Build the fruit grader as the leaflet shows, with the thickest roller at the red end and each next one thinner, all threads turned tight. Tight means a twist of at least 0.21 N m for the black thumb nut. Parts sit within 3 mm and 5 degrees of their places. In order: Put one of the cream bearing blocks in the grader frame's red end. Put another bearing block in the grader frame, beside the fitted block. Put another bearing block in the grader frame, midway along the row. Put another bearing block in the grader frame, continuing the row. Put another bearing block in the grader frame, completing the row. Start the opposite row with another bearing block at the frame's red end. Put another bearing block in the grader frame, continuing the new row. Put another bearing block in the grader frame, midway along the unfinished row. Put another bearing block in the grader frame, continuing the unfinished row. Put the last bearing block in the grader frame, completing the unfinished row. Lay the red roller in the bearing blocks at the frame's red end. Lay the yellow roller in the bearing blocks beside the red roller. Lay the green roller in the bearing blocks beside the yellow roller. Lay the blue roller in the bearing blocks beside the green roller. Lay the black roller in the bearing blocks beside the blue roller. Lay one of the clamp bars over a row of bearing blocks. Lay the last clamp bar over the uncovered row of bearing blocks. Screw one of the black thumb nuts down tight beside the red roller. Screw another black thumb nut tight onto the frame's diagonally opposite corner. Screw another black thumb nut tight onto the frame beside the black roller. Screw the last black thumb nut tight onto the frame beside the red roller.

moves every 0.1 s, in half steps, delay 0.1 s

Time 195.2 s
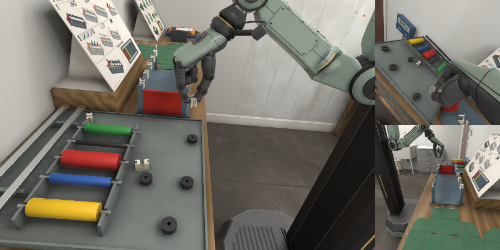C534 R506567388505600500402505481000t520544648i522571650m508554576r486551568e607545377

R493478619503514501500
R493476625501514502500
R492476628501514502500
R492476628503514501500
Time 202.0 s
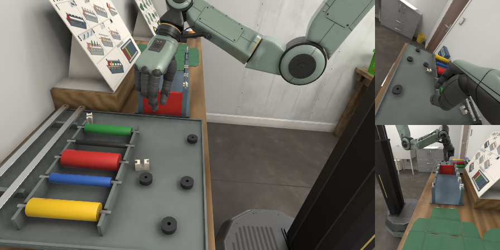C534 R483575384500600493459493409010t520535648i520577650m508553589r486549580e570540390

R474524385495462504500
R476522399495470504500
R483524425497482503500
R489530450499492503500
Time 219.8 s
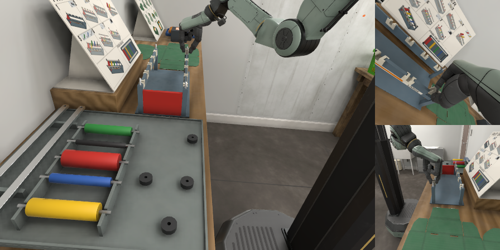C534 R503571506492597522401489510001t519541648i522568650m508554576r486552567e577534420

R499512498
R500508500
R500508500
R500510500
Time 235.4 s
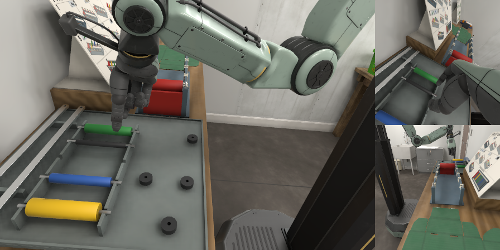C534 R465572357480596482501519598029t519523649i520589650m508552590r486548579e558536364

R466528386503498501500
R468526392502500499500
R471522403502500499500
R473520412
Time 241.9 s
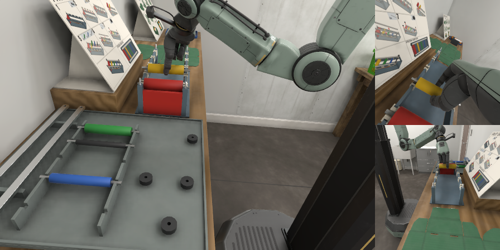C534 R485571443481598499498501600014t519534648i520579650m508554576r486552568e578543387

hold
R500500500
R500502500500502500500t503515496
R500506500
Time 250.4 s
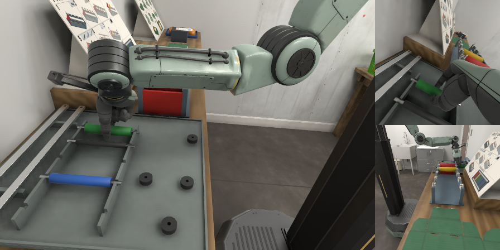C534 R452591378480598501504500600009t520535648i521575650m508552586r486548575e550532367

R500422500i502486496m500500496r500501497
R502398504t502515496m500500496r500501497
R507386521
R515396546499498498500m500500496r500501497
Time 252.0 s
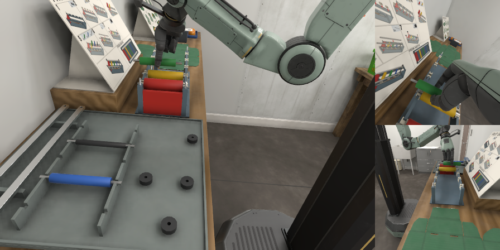C534 R479566449480598499501501600010t519536648i521575650m509554576r486552568e570540390

R526522565
R515524539
R505516517
hold
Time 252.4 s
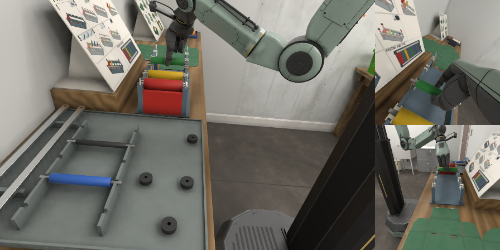C534 R485571464480598499501501600010t519536648i521575650m509554576r486552568e573541394

hold
hold
hold
R500502500500502500500
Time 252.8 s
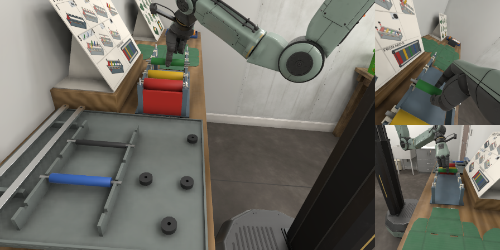C534 R485571464480598500501500600010t519536648i521575650m509554576r486552568e573541394

R500504500500504500500
R500504500
R500506500
R503508501
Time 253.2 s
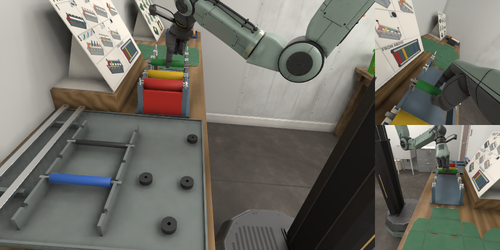C534 R485572464480598500503500600010t519536648i521575650m509554576r486552568e573541394

R503508501
R500508500
R499508498
R499508498
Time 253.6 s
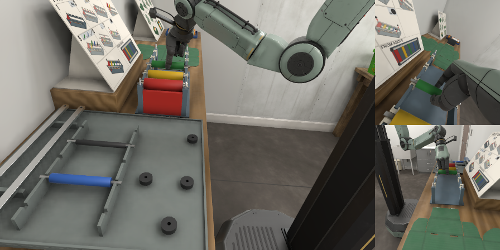C534 R486574465480598500503500600010t519536648i521575650m509554576r486552568e573541393

R500510500
R500508500
R502506499
R502504499
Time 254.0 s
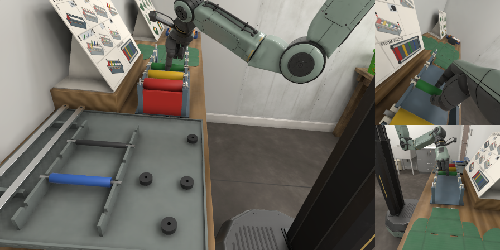C534 R485576464480598500503500600010t519536648i521575650m509554576r486552568e573541393

hold
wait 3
Rt503515496
hold
hold
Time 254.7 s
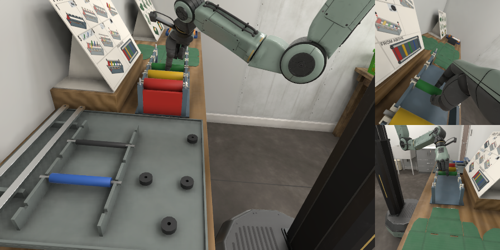C534 R486577464480598500503500600010t520536648i521575650m509554576r486552568e574541393

Rt501507498i501493498
Rt499500500i500499500
Rt500499500i500501500
hold
Rt500499500i500501500
Ri500501500
Rt500496500i499504500
hold
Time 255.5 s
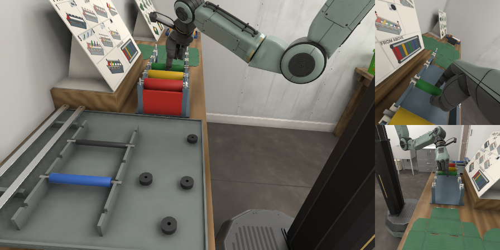C534 R486577464480598500503500600013t519533648i521577650m509554576r486552568e574541393

Ri499504500m500500502r500499503
Rt500499500i500502500m500498508r500498506
R500490500m500498509r500499506
R500470500m500498506r500499506
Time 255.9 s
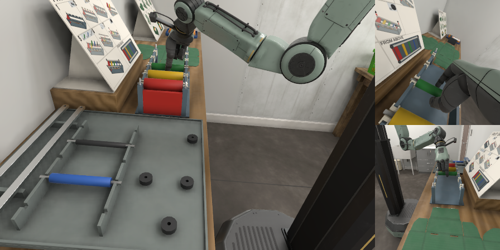C534 R486577464480598500503500600018t519530648i520582650m509553579r486551571e574541393

R496446491m499499504r500499505
R493428475m499500503r500498505
R486434443
R477462407m500501502
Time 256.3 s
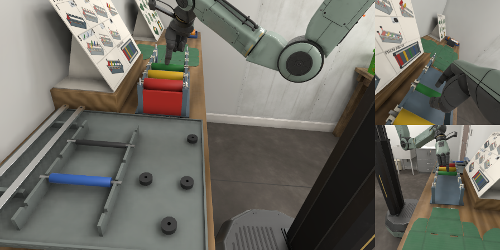C534 R485566462480598501503500600018t519530648i520582650m508551586r487549578e572540393

R471488384m500501502
R471504377m500501502
R471510377
R470512376
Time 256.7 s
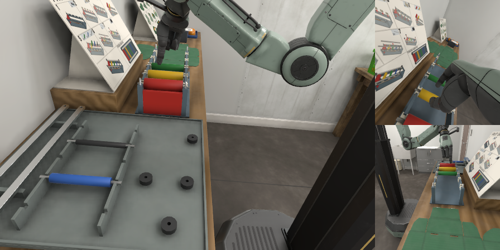C534 R479561439480598501503499600018t519530648i520582650m508552589r486548579e570541387

R470510376
R470510376
R470512376
R470512376
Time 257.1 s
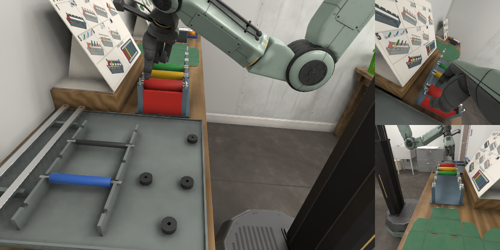C534 R473564412480598501503499600019t519530648i520582650m508552589r486548579e568540380

R471510377
R471510377
R470510376
R470510376
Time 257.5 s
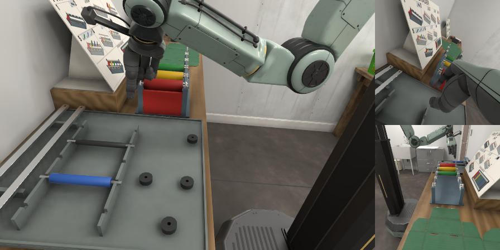C534 R467566385480598501503499600019t519530648i520582650m508552589r486548579e561538371

R473510377
R473510377
R472512379
R472514379
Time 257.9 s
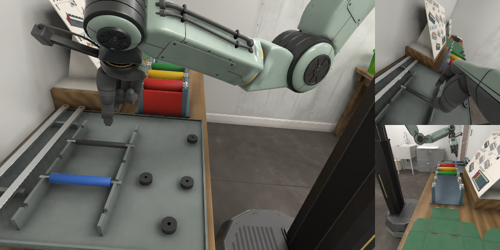C534 R460568358480598501503499600019t519530648i520582650m508552589r486548579e552532359

R475526393
R481542417
R488554446
R495554478
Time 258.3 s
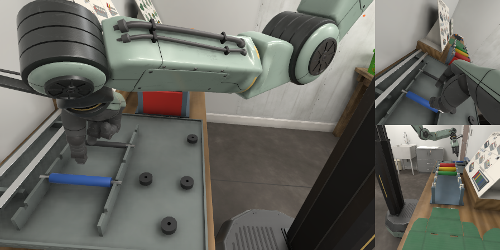C534 R455575334480598502503499600019t519530648i520582650m508552589r486548579e543522346

R499540498
R499516503498500501500
hold
R500500500
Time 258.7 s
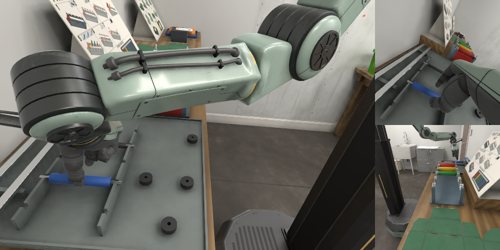C534 R454583332480598501503500600019t519530648i520582650m508552589r486548579e542520345

hold
R500500500
R498502501
R493518503
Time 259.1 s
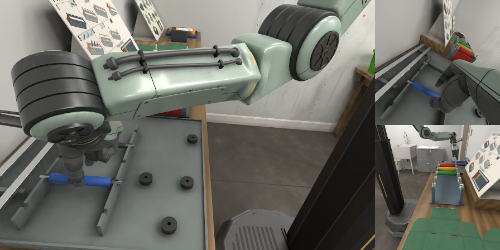C534 R454583331480598501503500600019t519530648i520582650m508552589r486548579e542521345

R485534506
R483540507
R487536506
R493520503
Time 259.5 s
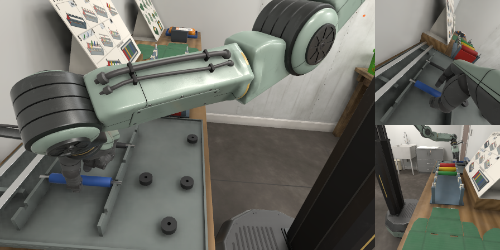C534 R452589333480598501503500600019t519530648i520582650m508552589r486548579e539518344

hold
hold
hold
Rt500501500i500497500
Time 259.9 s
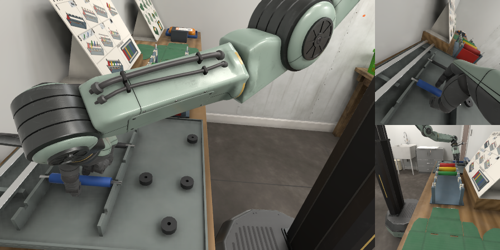C534 R451592333480598501503500600019t519530648i520582650m508552589r486548579e538517344

Rt500504500i500494500
hold
Rt500504500i501494500
Rt500503500i501494500
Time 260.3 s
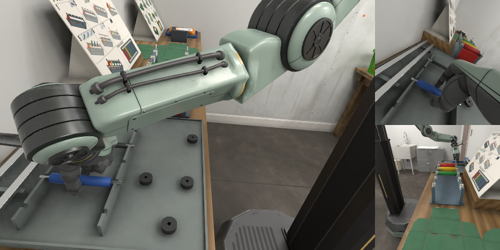C534 R451592333480598501503500600013t519533648i520578650m508552589r486548579e538517344

Rt500503500i501494500
Rt500503500i501494499
R500500500t500504500i500499499
Rt500504500
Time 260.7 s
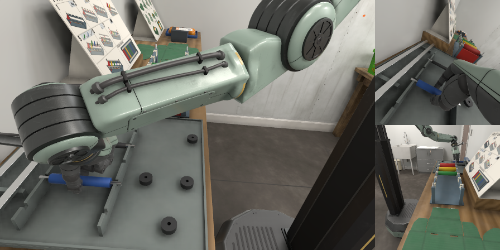C534 R451592333480598501503500600007t520536648i521573651m508553589r486548579e538517344

Rt500504499i500493498
Rt501509497i502486496m500500496r500500497
Rt501513496i503482495r500500496
R500496500m500500496
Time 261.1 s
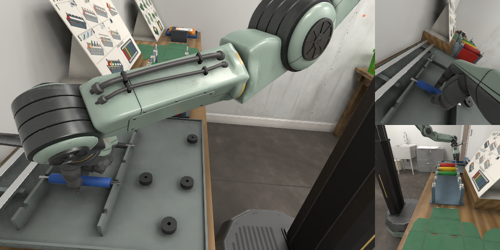C534 R451592333480598501503500600006t520538648i521572650m508553588r486548579e538517344

R499478498m500500496r500500497
R499456498t501514496m500500496r500500497
R501428502m500500496r500500497
R503410507m500500496r500501497
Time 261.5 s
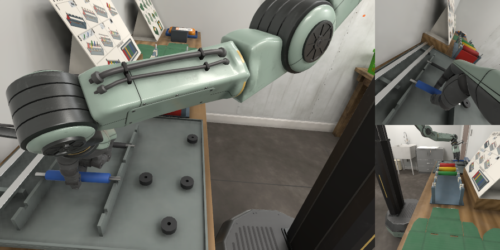C534 R450587333480598501503500600005t519537648i522570650m508553583r487548574e539518344

R506410528r500501497
R511422550t502514496m500500497r500501497
R517442575i502485495m500501497r500501497
R522466602
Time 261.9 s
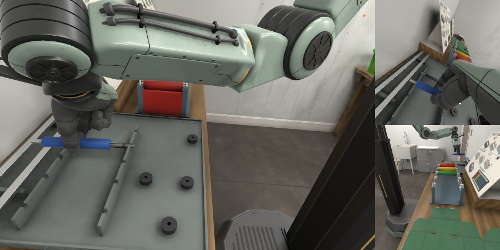C534 R452568339480598500503500600005t519537648i522570650m508553579r486550570e542522348

R526486621
R528494625m500500499r500502499
R528496625
R527496623
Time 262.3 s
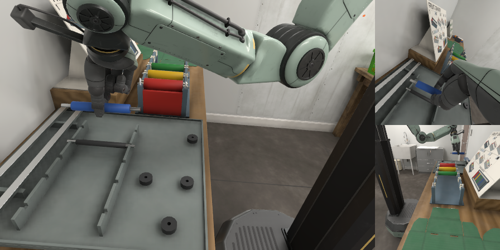C534 R458563363480598500503501600006t519537648i521570650m508554576r486551568e550531361

R529496623502498499500
R529496623
R527496623
R527494623
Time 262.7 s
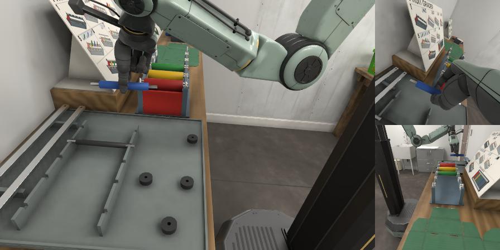C534 R464562390480598499502501600006t519537648i521570650m508554576r486552567e558537373

R529494623
R528496621
R526496621
R527494623503500501500
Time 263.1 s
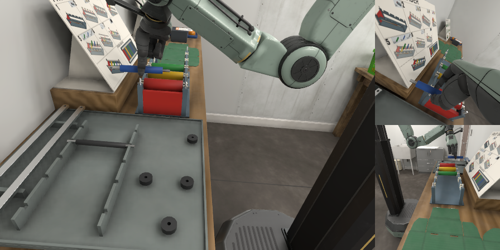C534 R470561417480598499502501600006t519537648i521570650m508554576r486552567e564539382

R529496623
R529496623
R527494623
R527494623
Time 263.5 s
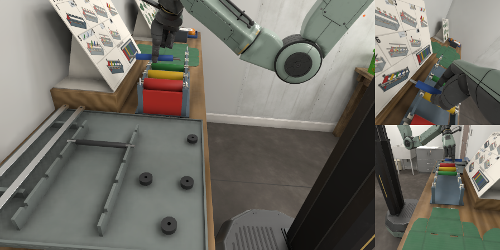C534 R477560445480598500501501600006t519537648i521570650m508554576r486552567e567539390

R527496623
R526498621
R524512610
R518532588
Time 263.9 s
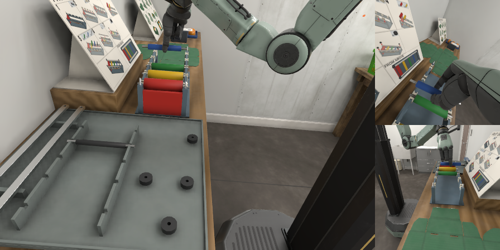C534 R483560472480598500501501600006t519537648i521570650m508554576r486552567e566537400

R511548556503500501500
R504552524
R502540504
R499518498
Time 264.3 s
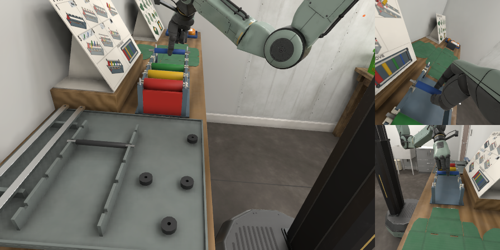C534 R486569485480598500501500600006t519537648i521570650m508554576r486552567e567537404

R499504498500500500500t503515496i502486495
hold
hold
hold
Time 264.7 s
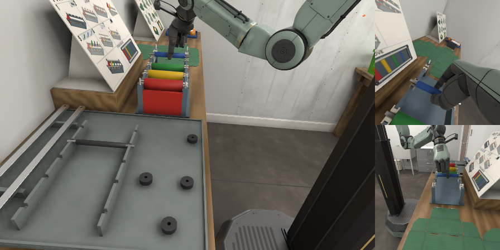C534 R486571485480598500501500600006t519537648i521570650m508554576r486552567e567537404

R500502500500504500500
R501502502500506500500
R499502503500506500500
R499504503500504500500
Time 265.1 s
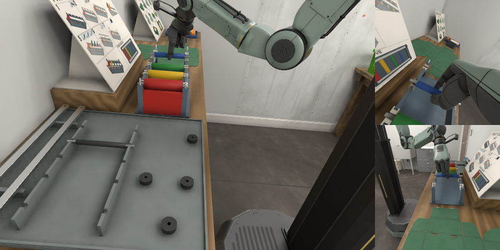C534 R486572486480598500503500600006t519537648i521570650m508554576r486552567e567537404

R501508502
R502508499
R502508499
R500508500
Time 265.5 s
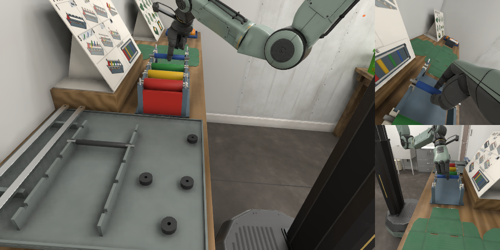C534 R486573486480598501505500600006t519537648i521570650m508554576r486552567e567537404

R500510500
R500510500
R502508499
R502508499
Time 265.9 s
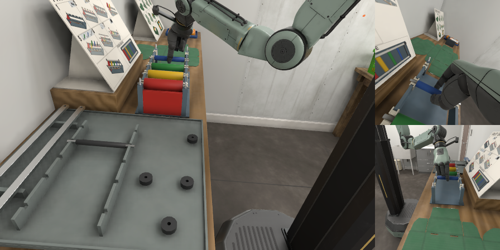C534 R486575486480598501505500600006t519537648i521570650m508554576r486552567e567537404

R500508500
R500506500
hold
hold
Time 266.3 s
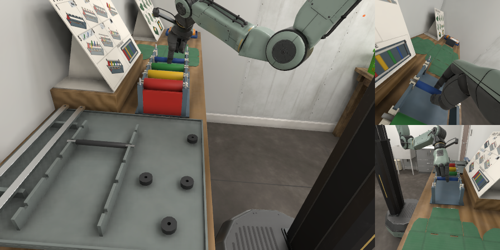C534 R486577486480598501505500600006t519537648i521570650m508554576r486552567e567537403

R500500500
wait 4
R500500500
hold
hold
Ri502487496
Rt501507498i501494498
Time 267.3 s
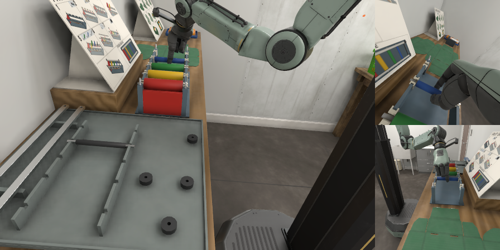C534 R486577486480598501505500600006t519537648i521570650m508554576r486552567e567537403

Rt500499500i500500499
Ri500501500
hold
Rt500499500i500501500
Ri500501500
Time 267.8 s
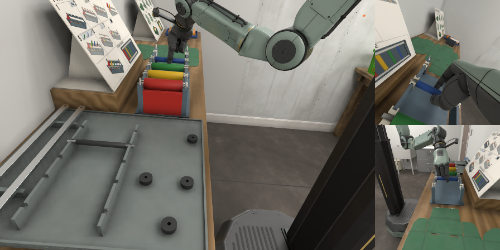C534 R486577486480598501505500600009t519535649i521572650m508554576r486552567e567537403

Rt500495500i499506500m500500501r500499501
Ri499507500m500499506r500498505
Rt500497500i499505500m500499505r500497508
Rt500501500m500499508r500497508
